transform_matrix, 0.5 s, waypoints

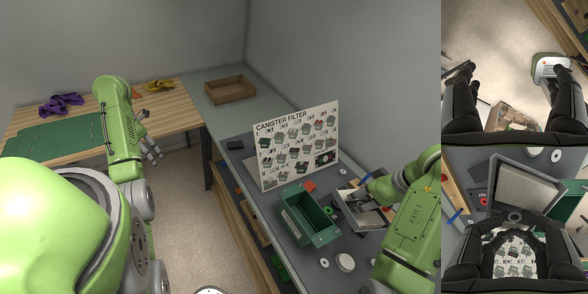R 544 -209 1010, 14 19 -97, -78 62 0, 17, tips 18 -16 146, 18 17 146, -18 5 146, -18 -5 146. L 383 507 1020, 0 0 -100, 0 -100 0, 126, tips 18 74 147, 18 -74 147, -18 -74 147, -18 74 147. Base. Camera 104 37 1558, 60 31 -74, 46 -89 0
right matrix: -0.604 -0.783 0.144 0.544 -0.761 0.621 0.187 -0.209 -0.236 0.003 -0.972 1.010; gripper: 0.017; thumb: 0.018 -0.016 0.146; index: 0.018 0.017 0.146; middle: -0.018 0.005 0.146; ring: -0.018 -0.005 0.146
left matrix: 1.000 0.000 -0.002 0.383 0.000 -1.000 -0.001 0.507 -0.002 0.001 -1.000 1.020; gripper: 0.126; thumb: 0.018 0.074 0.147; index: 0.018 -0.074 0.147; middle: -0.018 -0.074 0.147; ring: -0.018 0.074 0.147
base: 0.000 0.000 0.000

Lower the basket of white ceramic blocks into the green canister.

right matrix: -0.353 -0.929 0.108 0.532 -0.889 0.369 0.269 -0.143 -0.290 -0.001 -0.957 1.009; gripper: 0.002; thumb: 0.018 -0.002 0.141; index: 0.018 -0.002 0.138; middle: -0.018 -0.012 0.136; ring: -0.018 0.012 0.136
left matrix: 1.000 0.000 -0.001 0.383 0.000 -1.000 -0.001 0.507 -0.001 0.001 -1.000 1.020
